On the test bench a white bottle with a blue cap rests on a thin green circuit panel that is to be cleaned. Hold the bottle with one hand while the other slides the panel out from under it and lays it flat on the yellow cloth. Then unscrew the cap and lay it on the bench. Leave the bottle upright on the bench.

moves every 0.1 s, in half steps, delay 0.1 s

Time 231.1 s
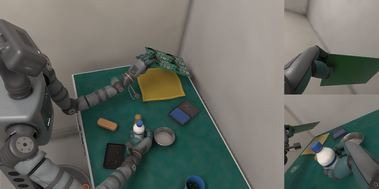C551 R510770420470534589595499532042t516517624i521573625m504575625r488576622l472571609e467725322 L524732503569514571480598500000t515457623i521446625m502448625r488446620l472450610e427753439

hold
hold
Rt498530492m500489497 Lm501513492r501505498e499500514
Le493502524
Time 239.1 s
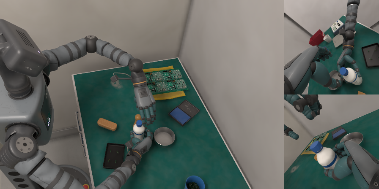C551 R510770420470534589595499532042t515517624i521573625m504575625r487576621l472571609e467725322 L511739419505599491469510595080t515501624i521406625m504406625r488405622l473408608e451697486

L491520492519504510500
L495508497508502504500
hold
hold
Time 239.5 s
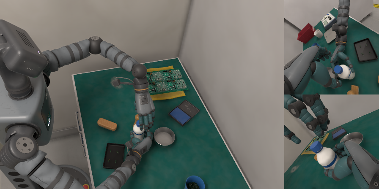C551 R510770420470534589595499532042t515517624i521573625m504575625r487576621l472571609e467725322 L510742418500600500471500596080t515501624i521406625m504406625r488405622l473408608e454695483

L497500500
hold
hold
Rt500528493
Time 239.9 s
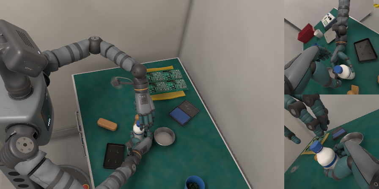C551 R510770420470534589595499532042t515517624i521573625m504575625r487576621l472571609e467725322 L510742419500600500471500596080t515501624i521406625m504406625r488405622l473408608e454695484

L496500501
hold
R497500500
hold
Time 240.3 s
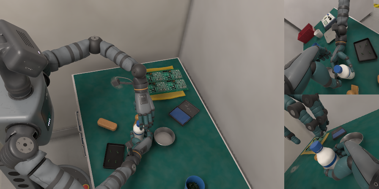C551 R510770420470534589595499532042t515517624i521573625m504575625r487576621l472571609e467725322 L510742419500600500471500596080t515501624i521406625m504406625r488405622l473408608e454695484

hold
L499506498t500494500i500506500m500505500r500505500l500507501
L497516500t500488500i500511500m500511500r500511500l500512501
L497526500t500488500i500512500m500512500r500512500l500511500
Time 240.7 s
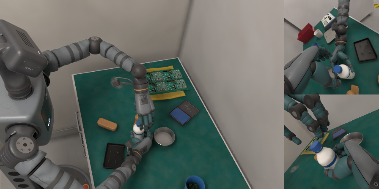C551 R510770420470534589595499532042t515517624i521573625m504575625r487576621l472571609e467725322 L510743419500600500471500596069t515496624i521412625m504411625r488410622l473416611e454696484

L497532500t500488500i500512500m500512500r500512500
L497528500t500497500i500502500m500501500r500506500l499499499
L497520500t501484498i500508499m500504499r500505500l499500500
L497510500t500498500i500504500m500504500r500503500l500501500
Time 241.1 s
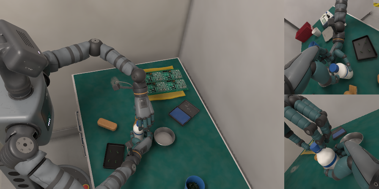C551 R510770420470534589595499532042t515517624i521573625m504575625r487576621l472571609e467725322 L510749419500600500471500596052t515486624i521420625m504419625r488421622l472420609e454699484

Lt500498500r500503500
Lt500496500i500502500m500501500
Lt501481496i500509498m500504499
Lt500499500i500502500m500503500r500503500l500503500
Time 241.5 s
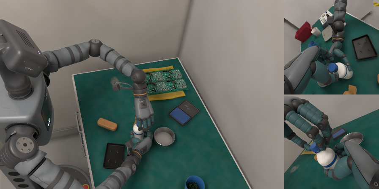C551 R510770420470534589595499532042t515517624i521573625m504575625r487576621l472571609e467725322 L510750419500600500471500596039t515479624i521426625m504423625r488424622l473422609e454699484

Lt499504501i500505501m500508500r500508500l500509500
Li500502501m500511500r500511500l500512500
Li500504500m500505500r500505500l500505500
Lt500501500i500505500m500505500r500505500l500504500
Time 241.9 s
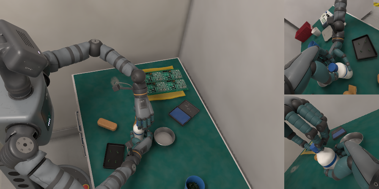C551 R510770420470534589595499532042t515517624i521573625m504575625r487576621l472571609e467725322 L510750419500600500471500596030t515478624i521432625m504434625r488434622l472432609e454699484

Lt500495499i500503499m500499500
Lt502481496i500508498m500504499
Lt500496500i500502500m500502500
Lt500499500m500501500r500502500l500502500
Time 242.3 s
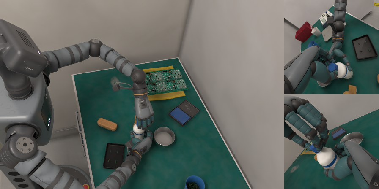C551 R510770420470534589595499532042t515517624i521573625m504575625r487576621l472571609e467725322 L510750419500600500471500596022t515472623i521436625m504435625r488436622l472434609e454699484

Lt501484495i499509497m500504498r500503500l500503500
Lt503469488i499516494m500507497
L499498498500492500500t504468487i499517493m500507497
L499498498500480500500t504470488m501509497r500502500l500502500
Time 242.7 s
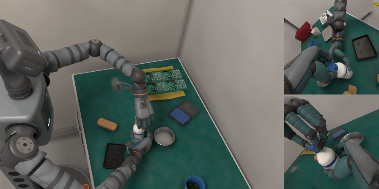C551 R510770420470534589595499532042t515517624i521573625m504575625r487576621l472571609e467725322 L510750419500600500469500595019t515470623i521436625m503436624r488439622l472437609e453699484

L499498498500466500500t503474491i499516495m501508498l500502500
L499498498500454500500t503477492
L499498498500446500500t502480494i500512497m500507498
L499498498500442500500t502484495i500511497m500506498
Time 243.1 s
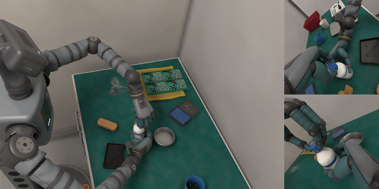C551 R510770420470534589595499532042t515517624i521573625m504575625r487576621l472571609e467725322 L510750419500600500444500583020t515471623i520436625m504436625r488440622l472438609e451698486

L499498498500440500500t501487496i500509497m500504498
L499498498500440500500t500490498i500507498m501503499e506492495
L497498497500440500500t500495499i500505499m501502499
L499498498500438500500
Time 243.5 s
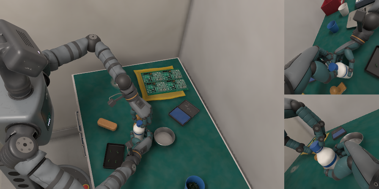C551 R510770420470534589595499532042t515517624i521573625m504575625r487576621l472571609e467725322 L510750419500600500411500546021t515472624i522436625m504436625r488440622l472439609e451696486

L499500498500438500500i499505498
L499500498500440500500t500492498i499506498
L499498498500440500500t500490498
L499498498500440500500t501487497i500508498m500504499e531500462
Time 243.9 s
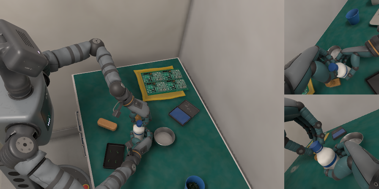C551 R510770420470534589595499532042t515517624i521573625m504575625r487576621l472571609e467725322 L510750419500600500400500501021t515472624i521436625m504436625r488440622l472439609e456698480

L499498498500442500500t501486496i500509497
L500498500500442500500t502485496i499511497m500506498r500502500l500502500
L500498500500440500500i499510497
L500498500500440500500t502486496
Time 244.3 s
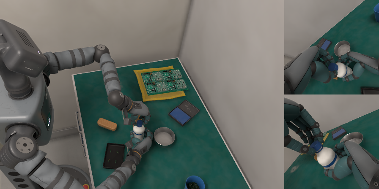C551 R510770420470534589595499532042t515517624i521573625m504575625r487576621l472571609e467725322 L510750419500600500407500462020t515472624i521437625m504436625r488441622l472440609e461698473

L497498500500440500500t501487497m500505499e523504450
L497498500500442500500t501488497i499508498e523486450
L498500501500442500500t501489498e523468450
L498500501500442500500t501490497i500507498m500504498e521462449
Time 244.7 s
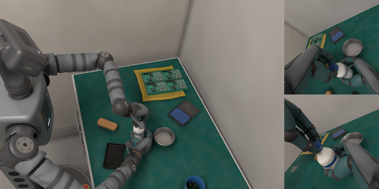C551 R510770420470534589595499532042t515517624i521573625m504575625r487576621l472571609e467725322 L510750419500600500434500425021t515472624i521436625m504436626r488442622l472440609e466698463

L497498500500444500500t501492498i500506498e516466453
L497498500500448500500t500494499i500505499m501503499e511476457
L498498501500460500500e507480468
L498500501499474498500t500493498i499506498e506484479
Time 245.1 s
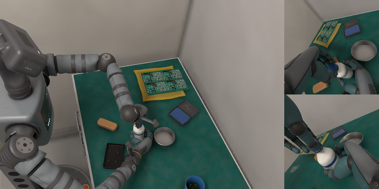C551 R510770420470534589595499532042t515517624i521573625m504575625r487576621l472571609e467725322 L511749419500600500472500404021t515473624i521436626m504436626r488442622l472440609e470690451

Lt500494499i499505499m500503499
L497498500500498500500t501496499i500503499
Li500504499
Li500504499m500502499
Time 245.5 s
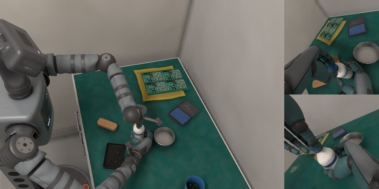C551 R510770420470534589595499532042t515517624i521573625m504575625r487576621l472571609e467725322 L511749419500600500477500403022t515473624i521436626m504436626r488442622l472440609e470689450

Lt500497499i500503499
Lt500499500i500501500m500501500
Lt500501500i500499500m500499500r500499500l500499500
Lt500501500i500499500r500498500l500498500
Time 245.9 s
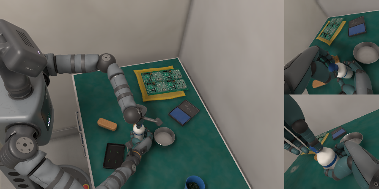C551 R510770420470534589595499532042t515517624i521573625m504575625r487576621l472571609e467725322 L511749419500600500477500403023t515474624i521435626m504435626r488442622l472440609e470689450

Lt500502500i500498500m500498500r500497500l500497500
Lt500503500i500498500m500498500r500497500l500497500
Lt500506500i500493500m500493500r500493500l500493500
L497500503t500506500i500492500m500491500r500490500l501488500
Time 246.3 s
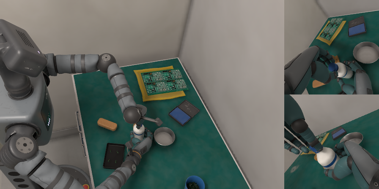C551 R510770420470534589595499532042t515517624i521573625m504575625r487576621l472571609e467725322 L511749419500600500477500403030t515477624i521432626m504432626r488438622l472436609e470689450

Lm500493500r500490500l500489500
Lr500491500l500491500
Lm500500499
hold
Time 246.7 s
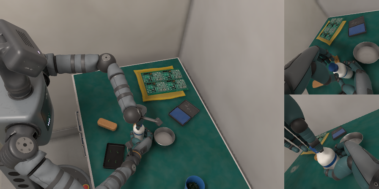C551 R510770420470534589595499532042t515517624i521573625m504575625r487576621l472571609e467725322 L511749419500600500477500403041t515481624i521426626m504425626r488427622l472424609e470689450

hold
L498500501500508500500
L497500500500520500500
L497498500500536500500
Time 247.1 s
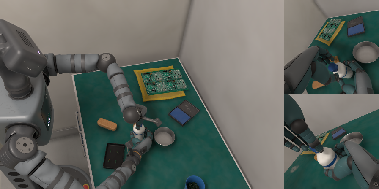C551 R510770420470534589595499532042t515517624i521573625m504575625r487576621l472571609e467725322 L511750419500600500472500404041t515481624i521425626m504426625r488425622l472423609e470689450

L497498500500550500500e491482536
L497498503500560500500
L496500501500564500500
L497500500500564500500
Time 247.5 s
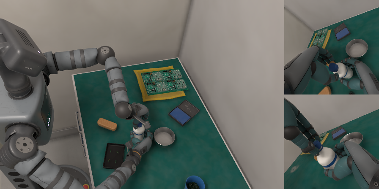C551 R510770420470534589595499532042t515517624i521573625m504575625r487576621l472571609e466725322 L510749419500600500432500426041t515481624i521425626m504426625r488425622l472423609e468685460

L497498500500564500500
L497498500500564500500e475488554
L497498500500566500500
L496500501500566500500
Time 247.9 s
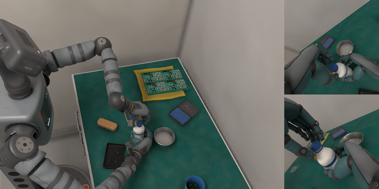C551 R510770420470534589595499532042t515517624i521573625m504575625r487576621l472571609e467725322 L510749418500600501405500468041t515481624i521425626m504426625r488425622l472423609e463683471

L496500501500564500500e470496548
L496500501500564500500
L497498500500566500500
L497498500498566501500e473494533
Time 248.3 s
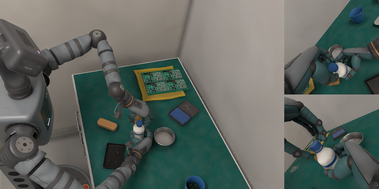C551 R510770420470534589595499532042t515517624i521573625m504575625r487576621l472571609e467725322 L510749418500600501401500511041t515481624i521425626m504426625r488425622l472423609e458683479

L498500501498564501500
L498500501500562500500
L496500501500560500500
L497498500499560498500
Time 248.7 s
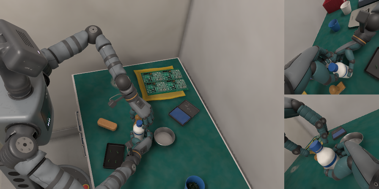C551 R510770420470534589595499532042t515517624i521573625m504575625r487576621l472571609e467725322 L510750419499600500421499561041t515481624i521425626m504426625r488425622l472423609e452682485

L498498501500558497500
L497500500500558497500e507536496
L494500499500558500500
L494500499500552500500
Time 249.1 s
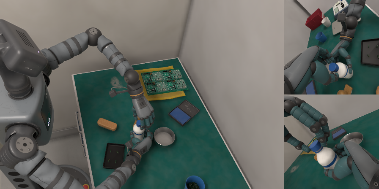C551 R510770420470534589595499532042t515517624i521573625m504575625r487576621l472571609e467725322 L510749419500600500449500586041t515481624i521425626m504426625r488425622l472423609e452685486

L496500498500538500500
L496500498500522500500
hold
hold
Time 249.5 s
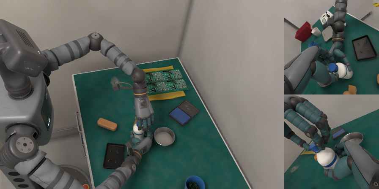C551 R510770420470534589595499532042t515517624i521573625m504575625r487576621l472571609e467725322 L509749419500600500471500596041t515481624i521425626m504426625r488425622l472423609e454691483

hold
Lt500494500i500507499m500505500r500506500l500506500
Lt500489500m500511500r500511500l500511500
Lt500493500r500505500l500507500
